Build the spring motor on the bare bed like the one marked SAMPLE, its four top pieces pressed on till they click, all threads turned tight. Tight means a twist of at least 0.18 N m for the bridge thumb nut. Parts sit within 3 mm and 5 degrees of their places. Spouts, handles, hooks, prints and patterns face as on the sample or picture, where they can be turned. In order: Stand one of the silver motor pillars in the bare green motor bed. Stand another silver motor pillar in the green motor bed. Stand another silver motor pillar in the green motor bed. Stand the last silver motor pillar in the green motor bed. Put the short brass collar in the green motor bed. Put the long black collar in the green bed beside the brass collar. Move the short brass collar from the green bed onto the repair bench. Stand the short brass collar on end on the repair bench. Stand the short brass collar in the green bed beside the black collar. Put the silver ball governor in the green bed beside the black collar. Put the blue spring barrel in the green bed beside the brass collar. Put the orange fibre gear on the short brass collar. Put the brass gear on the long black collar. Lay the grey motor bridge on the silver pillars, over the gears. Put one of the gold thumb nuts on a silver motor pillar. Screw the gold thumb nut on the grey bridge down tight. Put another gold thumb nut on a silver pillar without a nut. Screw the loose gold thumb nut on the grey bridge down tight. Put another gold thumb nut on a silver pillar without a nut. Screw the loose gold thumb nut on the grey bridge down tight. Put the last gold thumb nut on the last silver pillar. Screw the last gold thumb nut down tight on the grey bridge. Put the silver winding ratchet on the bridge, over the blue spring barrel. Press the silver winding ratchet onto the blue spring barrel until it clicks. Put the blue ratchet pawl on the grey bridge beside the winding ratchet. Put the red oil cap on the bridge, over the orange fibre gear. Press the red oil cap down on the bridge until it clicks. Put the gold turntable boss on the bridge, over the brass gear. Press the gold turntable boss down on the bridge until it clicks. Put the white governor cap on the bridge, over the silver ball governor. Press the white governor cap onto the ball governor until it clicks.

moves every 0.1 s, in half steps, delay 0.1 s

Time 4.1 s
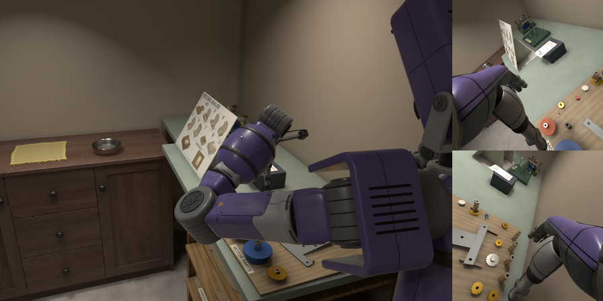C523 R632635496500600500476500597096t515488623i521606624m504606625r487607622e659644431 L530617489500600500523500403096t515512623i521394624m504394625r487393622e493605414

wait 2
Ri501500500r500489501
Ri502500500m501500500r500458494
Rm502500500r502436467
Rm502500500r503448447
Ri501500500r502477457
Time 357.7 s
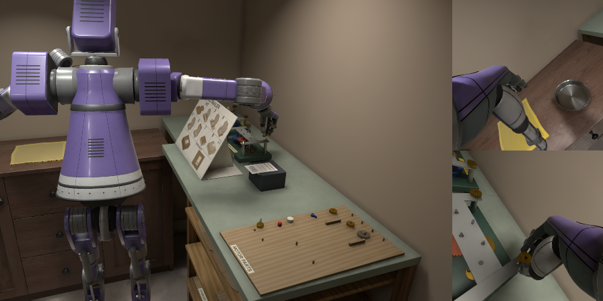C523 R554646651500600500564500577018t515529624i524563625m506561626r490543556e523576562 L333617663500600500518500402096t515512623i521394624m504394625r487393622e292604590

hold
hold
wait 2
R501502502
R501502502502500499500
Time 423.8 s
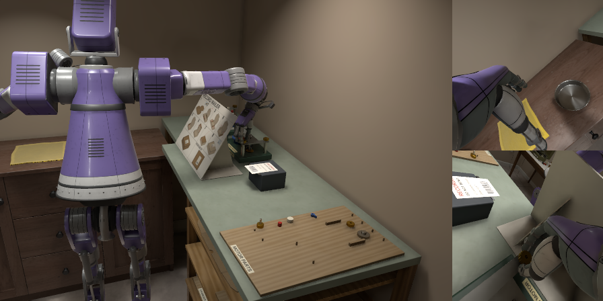C523 R527651642499600500437500422023t515528624i524567625m506566625r490540564e512577603 L333617663500600500518500402096t515512623i521394624m504394625r487393622e292604590

Rt501512497i499494499m500495498r500500497
Rt502515495i499492498m500493497r500500497
Rt501513496r500500497
R500500500500500500500i499492498r500500497
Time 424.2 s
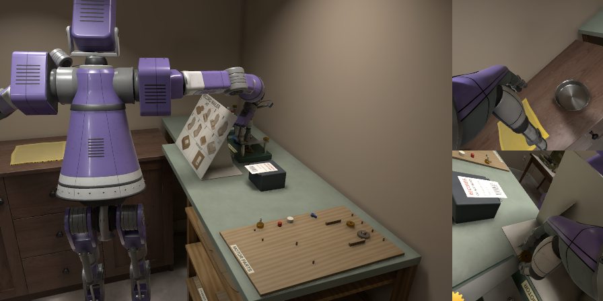C523 R527651642500600500442500419018t515532623i523566625m506565624r490540562e512576604 L333617663500600500518500402096t515512623i521394624m504394625r487393622e292604590

R500500500500506500500
R501500497500536500500r500501497
R501500497500570500500r500501497
R501500497500596500500
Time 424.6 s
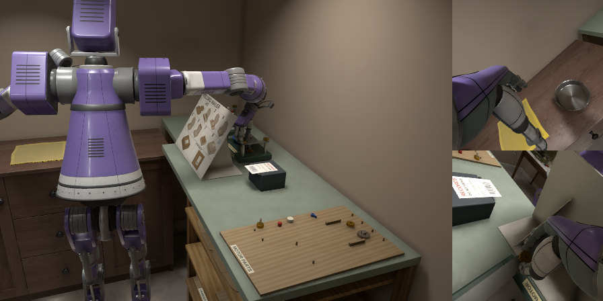C523 R527651642500600500435500424018t514531623i523566625m507564624r490541560e512577603 L333617663500600500518500402096t515512623i521394624m504394625r487393622e292604590

R501500497500608500500t503514496r500501498
R501500497500614500500
R501500497501616502500
R501498497503616501500t504514496r500501499
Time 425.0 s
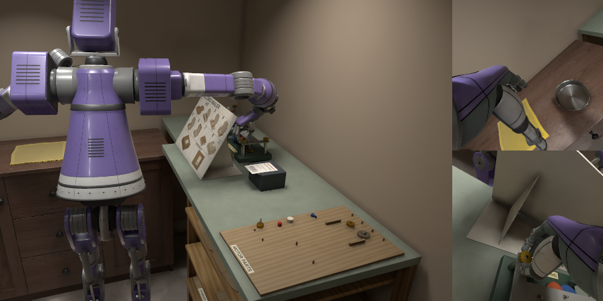C523 R527651642501600499401501486018t513531623i523565625m507564624r490542557e518577591 L333617663500600500518500402096t515512623i521394624m504394625r487393622e292604590

R501498497503614501500e524504370
R499498498502604499500
R497500499503586501500t503510498i499494499m499495499
R497498499503556501500t501503500i500498500m500498500
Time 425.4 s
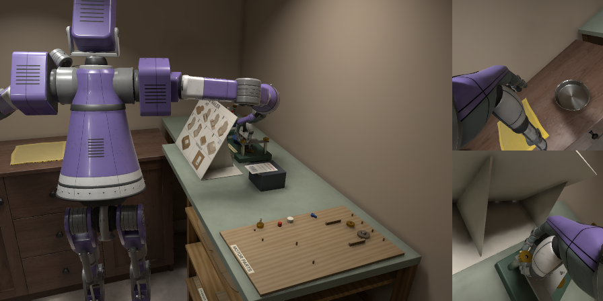C523 R528651641501600499424501565018t514532623i523566625m507564624r490543556e522577568 L333617663500600500518500402096t515512623i521394624m504394625r487393622e292604590

R497498499501522502500t500499500i500501500m500501500
R500500500500474500500i500501500
R500502500500434500500m500501499
R501502502500406500500
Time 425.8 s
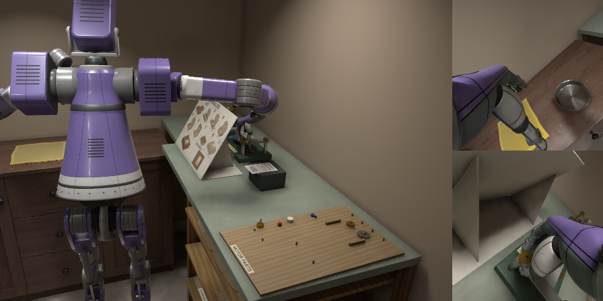C523 R527651641500600500427500569021t514530624i523567625m506566624r490543556e523577562 L333617663500600500518500402096t515512623i521394624m504394625r487393622e292604590

R499500503500390500500
R499500503500386500500
R499498503500386500500
R498500501499386498500
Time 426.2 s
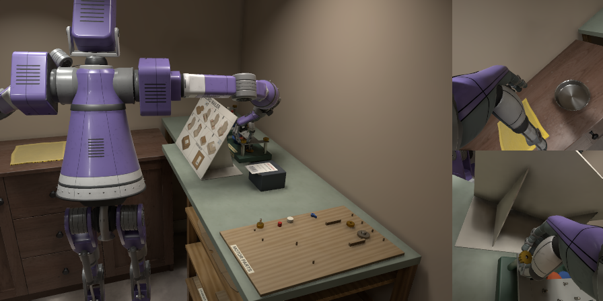C523 R528651641500600501400500499022t514529623i523567625m506566624r490543556e520577584 L333617663500600500518500402096t515512623i521394624m504394625r487393622e292604590

R498502501499386498500
R498502501497396499500t499501499m500499500
R498502501497410499500t500498501i500497500m500500502r500497510
R498500501499444498500t501501500i500499500m500501501
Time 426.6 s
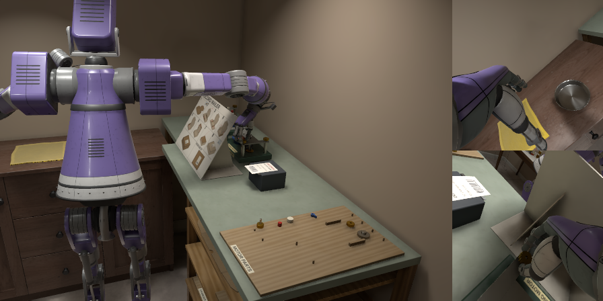C523 R527651642499600500428499430022t514529623i523567625m506566624r490543556e513578601 L333617663500600500518500402096t515512623i521394624m504394625r487393622e292604590

R500500500501480497500t502507499i500496499m500499500r500498507
R502500499501528497500t502514497i499493498m500495498r500501498
R502502499499570498500t501510498i499495499m500497499r500500497e508498483
R503502498500596500500t502511497i499493498m500496499r500500497
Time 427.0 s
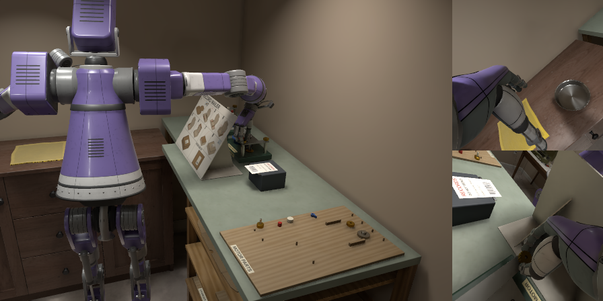C523 R527651642500600500430500428019t514531624i524565625m506564624r490541563e513578602 L333617663500600500518500402096t515512623i521394624m504394625r487393622e292604590

R502500496500610500500t503512497i499493498r500500497
R502500496500614500500t504513496i499491497m499495498
R501500497501616502500t504514496r500501497
R501500497501616502500t505515496i499491498m500494498r500501497
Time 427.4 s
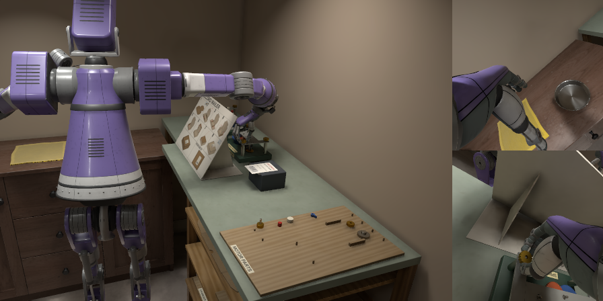C523 R528651642501600499400501496018t513531623i524565625m506564624r490541560e518577591 L333617663500600500518500402096t515512623i521394624m504394625r487393622e292604590

R500500496501614502500e523500373
R498500497502604499500
R498500497503590501500t504511497i499492498m500496499r500501499
R499498498503556501500t501504499i499498499m500499499r500501500
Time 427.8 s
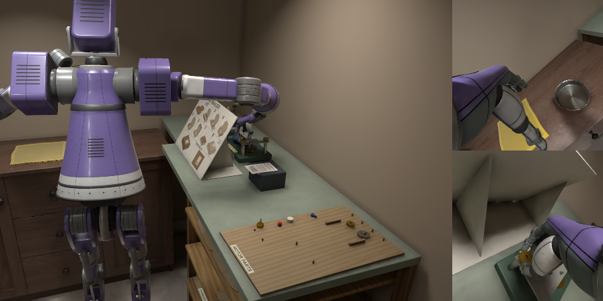C523 R528651641501600499424501565017t513531624i524565625m506564624r490542557e522577568 L333617663500600500518500402096t515512623i521394624m504394625r487393622e292604590

R499500498501520502500t500499500i500501500m500501500r500500501
R498500501500474500500i500502500m500501500
R498500501500436500500t501498500i500502500m500502500
R500500500500406500500
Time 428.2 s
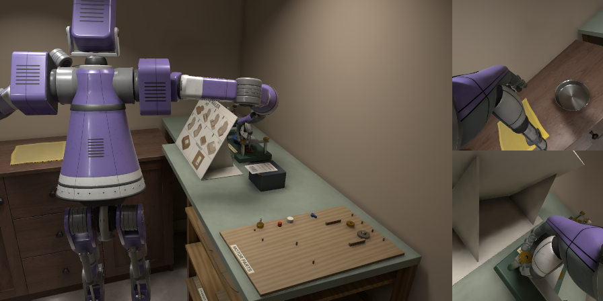C523 R527651641500600500427500568021t513530624i524567626m506565625r490542558e523576563 L333617663500600500518500402096t515512623i521394624m504394625r487393622e292604590

R501502502500390500500
R499500503500386500500
R499500503499386498500
R498502501499386498500t500499500m500499500r500499501
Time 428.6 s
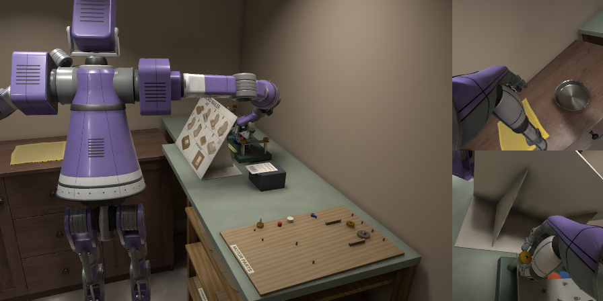C523 R527651641500600501400500499023t513528624i524568625m506567624r490542558e520577584 L333617663500600500518500402096t515512623i521394624m504394625r487393622e292604590

R498502501497386499500r500499502
R498500501497394499500e469498564
R498500501499410498500t502499501i500497500m500499501r500499507
R500500500499442498500t502502500i499499500m500501501
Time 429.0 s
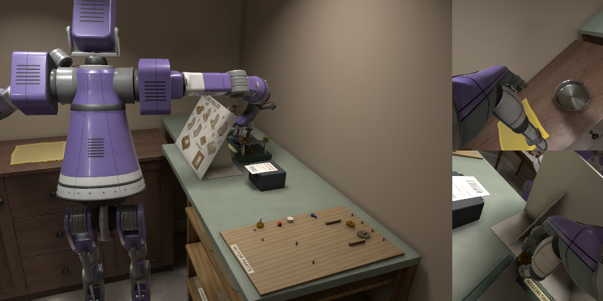C523 R527651642499600500428500431024t513527624i524568625m506566624r490541560e513578601 L333617663500600500518500402096t515512623i521394624m504394625r487393622e292604590

R502502499499480498500t502508498i499496499m500498499r500500504
R502502499499530498500t502515496i499493498m500494498r500501498
R502502499500570500500t502517495i499491497m499492497r500500497
R502500499500598500500t502515496i499491498r500500497
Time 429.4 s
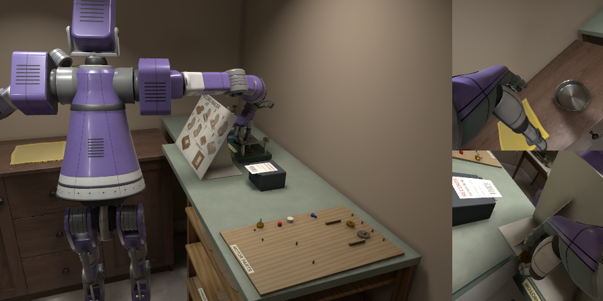C523 R527651642500600500429500429019t514530623i524565625m506564624r490541563e512578603 L333617663500600500518500402096t515512623i521394624m504394625r487393622e292604590

R502500499500608500500r500500497
R501500497500614500500m500495499
R501500497500616500500r500501497
R501500497502616499500r500501497
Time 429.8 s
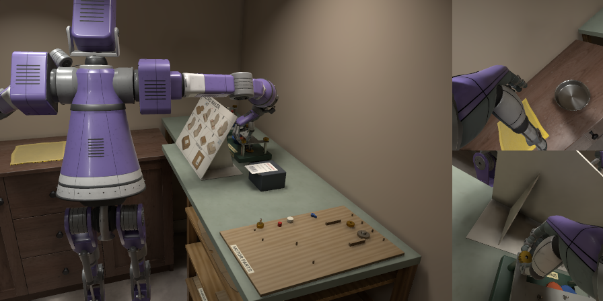C523 R527651641500600499400500497018t513531624i524565625m506563624r490541560e518578591 L333617663500600500518500402096t515512623i521394624m504394625r487393622e292604590

R501500497503612501500e523498373
R501500497503604501500
R499500498503590501500t503509497i499494498m500497498r500501499
R499500498501556502500t501503499i500498499m500499499r500501500
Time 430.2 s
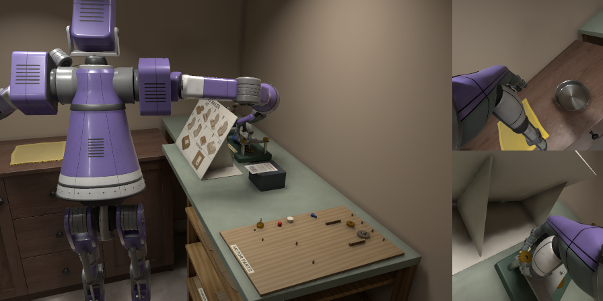C523 R528651641500600499424501566018t513531624i524565625m506564625r490542557e522577568 L333617663500600500518500402096t515512623i521394624m504394625r487393622e292604590

R499500498501520502500t500499500i500501500m500501500r500500501
R500500500500474500500t500499500i500501500m500501500
R500500500500436500500t501498500i500502500m500502500
R499500503500406500500
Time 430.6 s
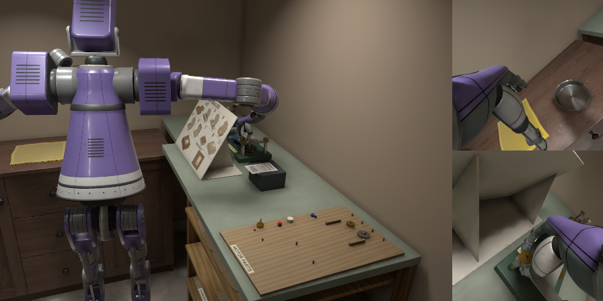C523 R528651641500600500431500573021t513530624i524567625m506565625r490542558e523576563 L333617663500600500518500402096t515512623i521394624m504394625r487393622e292604590

R499500503500392500500i500501500
R499500503500386500500
R499500503500384500500
R498502501499384498500t500499500r500499502
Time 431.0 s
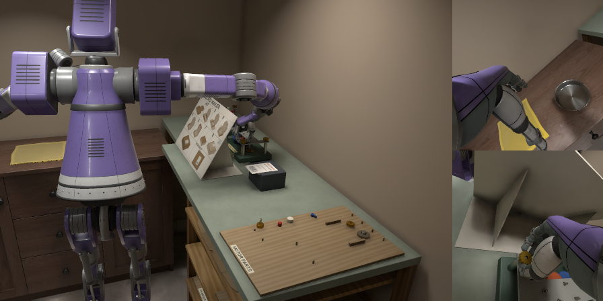C523 R528651641500600500400500499024t513528624i524568625m506567625r490542558e520577584 L333617663500600500518500402096t515512623i521394624m504394625r487393622e292604590

R498502501499386498500t501498500m500501500r500499504
R498500501499396498500e472498562
R498500501499412498500t502501501i499497500m501499501r500499506
R501500502499442498500t501501500i499499500m501500500
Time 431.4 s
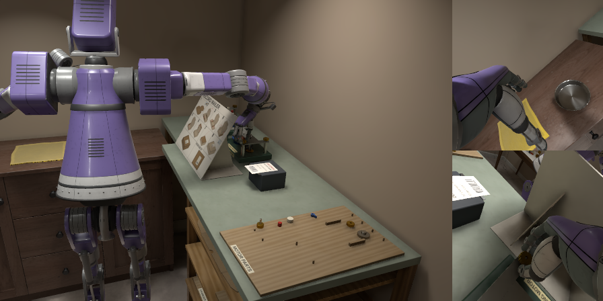C523 R527651642499600500428500431026t514527624i524568625m506567625r490541562e513578601 L333617663500600500518500402096t515512623i521394624m504394625r487393622e292604590

R500502500499474498500t501507499i499497499m500497499r500500502
Rt500502500i500499500m500497500r500500501
Rt500504500i500497500m500497500
Rt501509498i500494499m500496499r500500497
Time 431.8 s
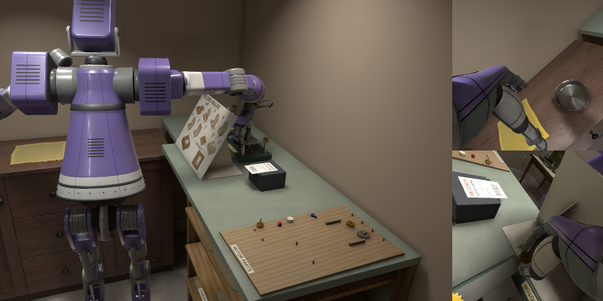C523 R527651642500600500442500419022t515529624i524566625m506565625r490540565e512577603 L333617663500600500518500402096t515512623i521394624m504394625r487393622e292604590

Rt501510497i499494498m500496498r500500497
R502500499500506500500r500500497
R502500499500536500500t501511497i499493498m500494498r500500497
R502500499500570500500
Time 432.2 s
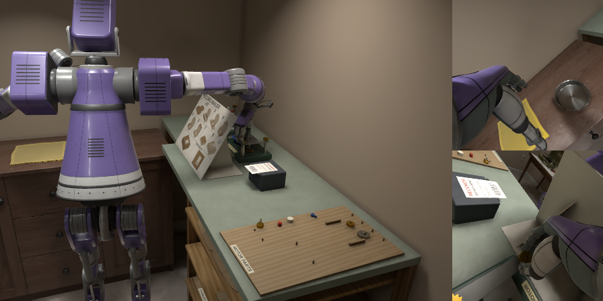C523 R527651642500600500439500421019t515530624i524565625m507565625r490540563e512577603 L333617663500600500518500402096t515512623i521394624m504394625r487393622e292604590

R502500499500596500500r500500497
R502500499500608500500t502512497r500501497
R502500499500614500500t503513496i499493498m499494498
R502500499501616502500t503515496i498492498m499493498r500501498
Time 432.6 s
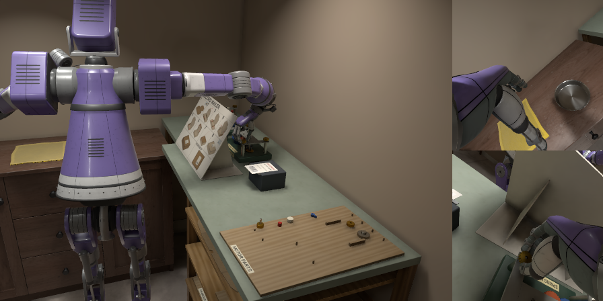C523 R527651642501600499403500477018t514531624i524565625m507564625r490541559e516578595 L333617663500600500518500402096t515512623i521394624m504394625r487393622e292604590

R501500497503614501500i498491498r500501498e528494382
R501500497503614501500
R499500498502602499500m500493497r500501499e512500389
R499500498503590501500t502511497i499493498m500495498
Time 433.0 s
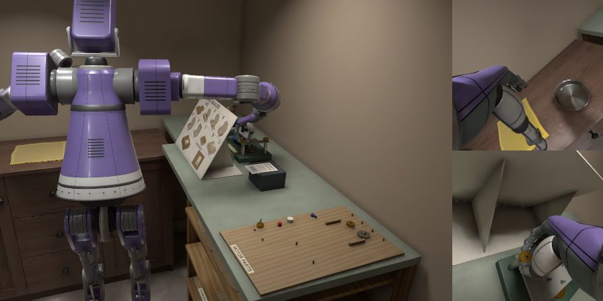C523 R528651641500600499415501553018t515531624i524565625m506564625r490542556e522577573 L333617663500600500518500402096t515512623i521394624m504394625r487393622e292605590

R500500500503556501500t501503499i500497499m500498499
R500500500500520500500t500499500i500501500m500501500r500499501
R500500500500472500500t500499500i500501500m500501500
R500502500500434500500t500498500i499502500m500502500
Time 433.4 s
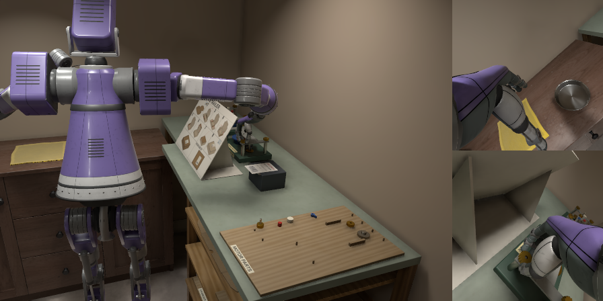C523 R527651641500600499436500577020t514530624i524566626m506565625r490542557e523576561 L333617663500600500518500402096t515512623i521394624m504394625r487393622e292604590

R501502502500406500500
R499502503500390500500i500501500m500501500
R499500503500384500500
R498500501498382501500t500499500
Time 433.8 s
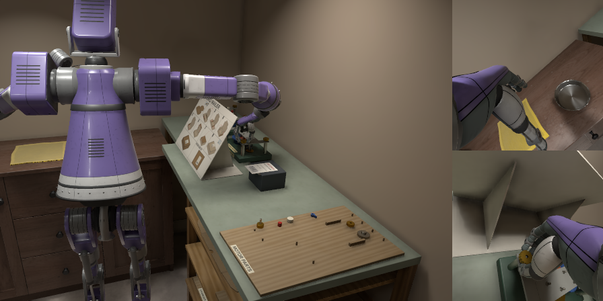C523 R528652641500600501402500520024t514528624i524568626m506567625r490541557e521577578 L333617663500600500518500402096t515512623i521394624m504394625r487393622e292604590

R498500501497384499500r500500503
R498500501499386498500e463500586
R498500501499396498500r500499503
R499498503499412498500t501501501i500496500m501498501r500499507
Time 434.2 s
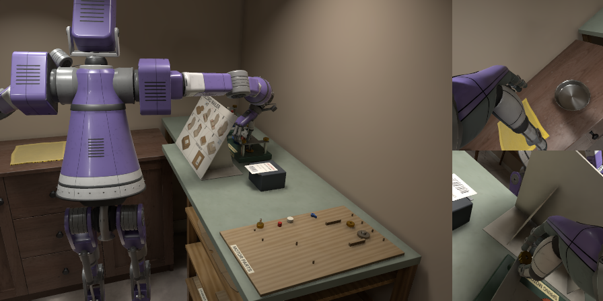C523 R527651642499600501418500443025t514528624i524568626m506567625r490541560e514578599 L333617663500600500518500402096t515512623i521394624m504394625r487393622e292604590

R500502500499444498500t501502500i499498500m501499500r500499506
R500502500499480498500t501508499i499495499m500496499r500500503
R502502499499530498500t501513496i499493498m500494497r500500497
R502502499500570500500t502516495i499492497m500492497r500500497
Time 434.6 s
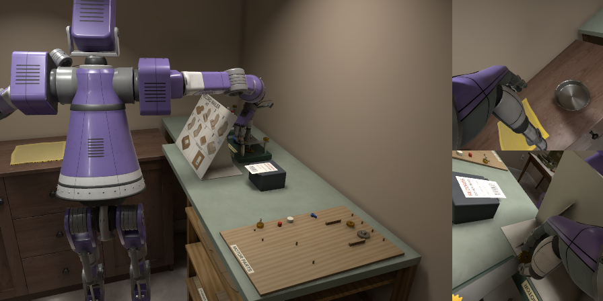C523 R527651642500600500439500421020t515530624i524566625m506565625r490540565e512577603 L333617663500600500518500402096t515512623i521394624m504394625r487393622e292604590

R502500499500596500500r500500497
R502500499500610500500t503515496i498492498m499492498r500500497
R501500497500610500500
R501498497502614499500r500500497
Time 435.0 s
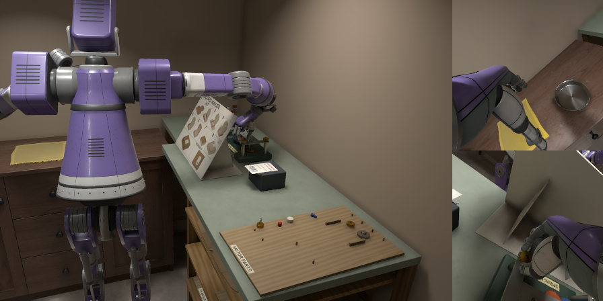C523 R528652642500600499403500476018t514531624i524565625m506564625r490540561e516578596 L333617663500600500518500402096t515512623i521394624m504394625r487393622e292604590

R501500497502616499500e530492376
R499500498503616501500t502513496i499492498m501494497r500501497e524500370
R499500498503604501500t502511496i499493498
R499498498503588501500t501508498i499495499m500496499
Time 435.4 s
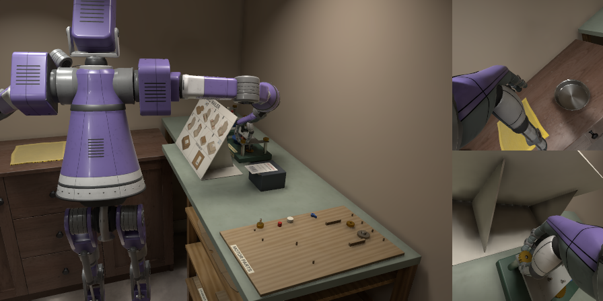C523 R528651641501600499415501553018t514531624i524565625m506564625r490541558e522577573 L333617663500600500518500402096t515512623i521394624m504394625r487393622e292605590

R500500500501556502500t501503500i499498500m499498500r500500501
R500498500503520501500t501500500i500501500m499500500r500499502
R500500500502474499500t500499500i500501500m500501500
R500500500500434500500t500499500i500502500m500502500
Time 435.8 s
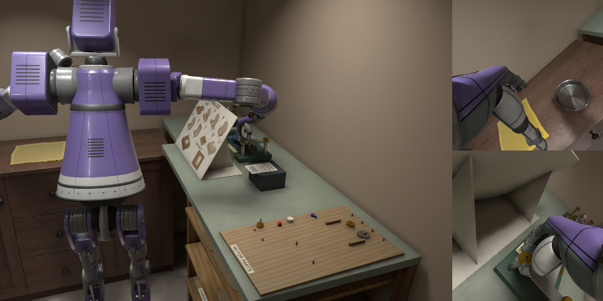C523 R528651641500600500435500576021t514530624i524566626m505565626r490541558e523576561 L333617663500600500518500402096t515512623i521394624m504394625r487393622e292604590

R499502503498406501500t500498500i500502500m500502500
R499500503500392500500
R499500503500386500500i500500499
R498500501499382498500t500499500i500499500r500500503
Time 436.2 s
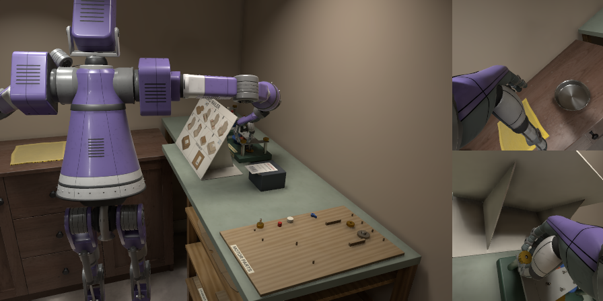C523 R528651641500600501402500521025t514528624i524568626m505568626r490540559e521577577 L333617663500600500518500402096t515512623i521394624m504394625r487393622e292604590

R497502502499384498500t501498500m501500500r500500505
R498502501497388499500r500500505e462502587
R498502501497394499500r500500504
R499498503499410498500t500502501i500496500m500497500r500500503
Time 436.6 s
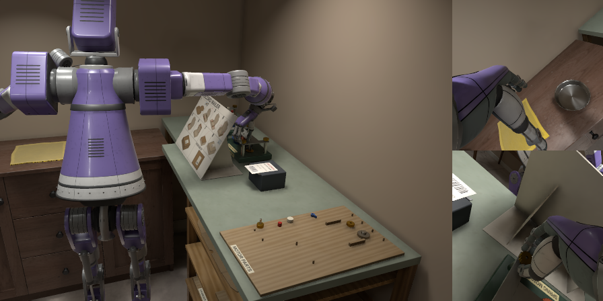C523 R527651641499600500418500443026t515526624i524567626m506568626r490540564e515578598 L333617663500600500518500402096t515512623i521394624m504394625r487393622e292604590

R500500500499444498500t500503499i500497499m500498499
R500500500499480498500t500508498i499495498m500495498r500500499
R502502499499528498500t501514496i499493498m500493497r500500497
R502502499500570500500t501511498i499494499m500495499
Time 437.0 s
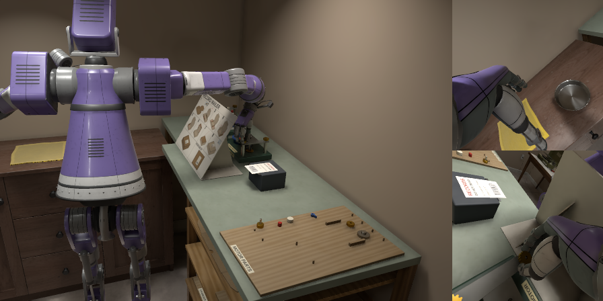C523 R527651642500600500439500421020t515529624i524565625m506565625r490540565e512577603 L333617663500600500518500402096t515512623i521394624m504394625r487393622e292604590

R502500499500598500500t501510498m500495499r500500497
R502500499500608500500t502510497m500494498r500500497
R502500499500614500500t502512496i499493498
R502500499500616500500t502514496m499492497r500500497
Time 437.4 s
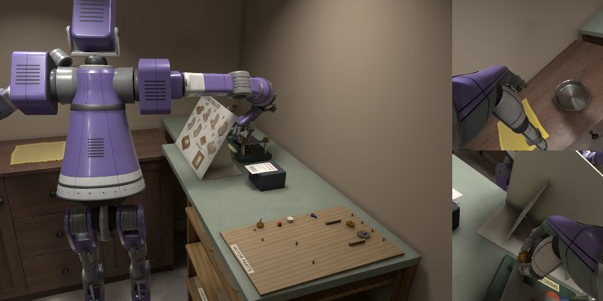C523 R527651642500600499403500477019t515530624i524564625m506565625r490540561e516578596 L333617663500600500518500402096t515512623i521394624m504394625r487393622e292604590

R501500497502614499500i499492498e531496378
R501500497503614501500r500501497 Le500500500
R499500498503604501500e512506382
R500498500503588501500t502511497i499495498m500495498
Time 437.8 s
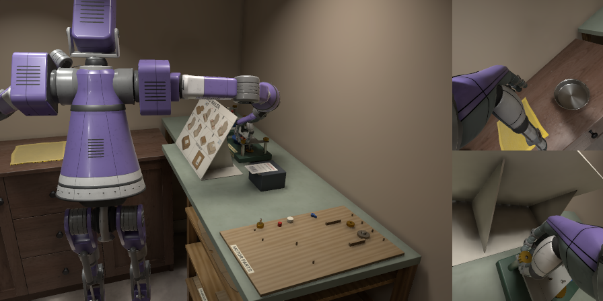C523 R528651641500600499416501554018t515531624i524564625m506565625r490541558e522577573 L333617663500600500518500402096t515512623i521394624m504394625r487393622e292605590

R498502501503554501500t501503499i499498499m500498499r500499501
R500498500502520499500t500499500i500501500m500501500
R501500502500474500500t500499500i500501500m500501500
R501502502500434500500t500498500i500502500m500502500
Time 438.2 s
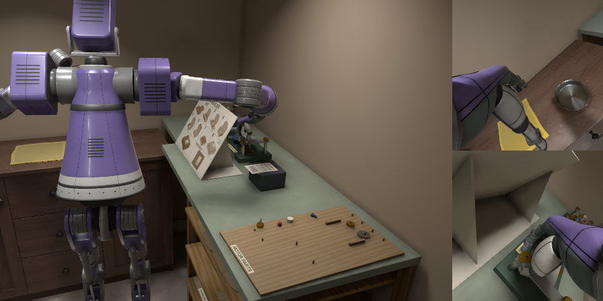C523 R527651641500600500435500576021t515529624i524565625m506566625r490540558e522577561 L333617663500600500518500402096t515512623i521394624m504394625r487393622e292604590

R501502502500404500500
R499500503500392500500m500501500
R499500503498386501500m500499500
R498500501497384499500m500499500
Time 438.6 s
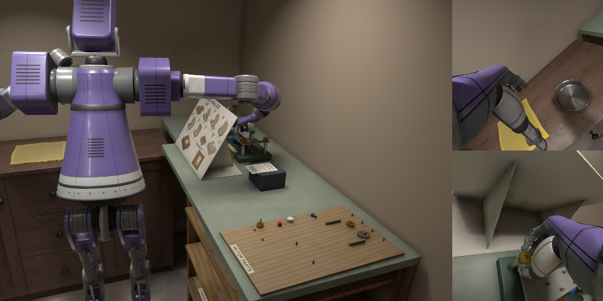C523 R528651641500600501402500520024t515528624i524567625m506567625r490540558e521577578 L333617663500600500518500402096t515512623i521394624m504394625r487393622e292604590

R498500501499384498500
R498500501499386498500r500500502
R498500501497394499500t500499500i500501500m500501500r500500503
R498500501497412499500t500501500i499500500m501498500r500500507e479494539
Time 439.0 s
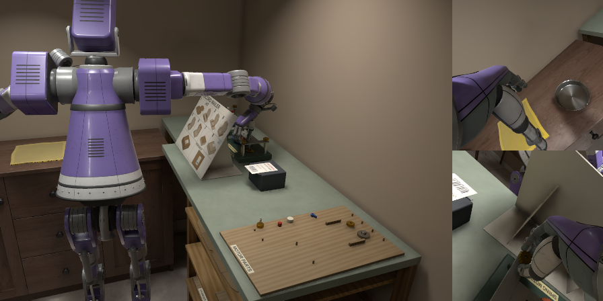C523 R527651642500600501418500443024t515528624i524567625m506567625r490540559e514578599 L333617663500600500518500402096t515512623i521394624m504394625r487393622e292604590

R500502500497444499500i499499500m501499500
R500500500500476500500t501507499i499496499m500496499r500501502
Rt500502501i500497500m500498500r500501501
Rt500504499m500497499
